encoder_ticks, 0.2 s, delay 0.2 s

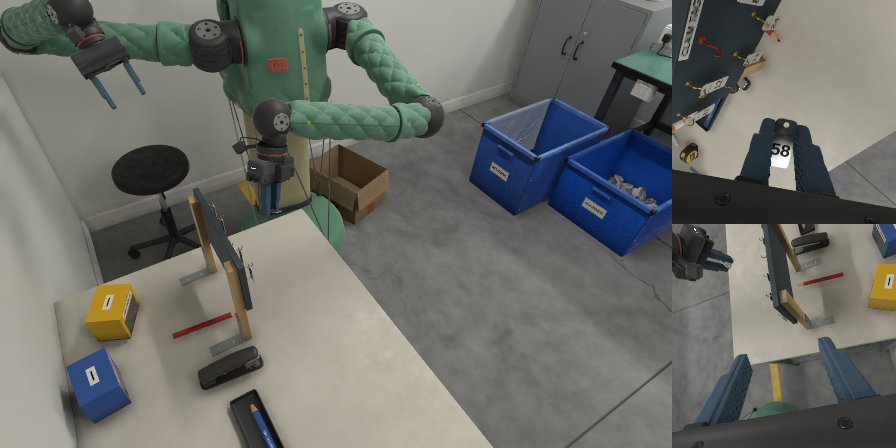R joints 68 106 -39 130 112 -69 -156, 511 -504 477, 57 30 -77, 19 -95 -22, 62. L joints 82 5 -70 90 64 -93 111, 790 -258 283, 33 -21 -92, -48 81 -35, 19. Torso joints 603. Base. Camera 1562 -408 985, -66 27 -70, 37 93 1
2827,3249,1610,3524,3327,1259,271,62,2976,2106,1250,3068,2772,992,3308,19,603,0,0,2048

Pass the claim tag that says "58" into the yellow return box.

2802,3141,1650,3504,3335,1187,306,55,2993,2135,1236,3135,2765,1016,3157,0,603,0,0,2048
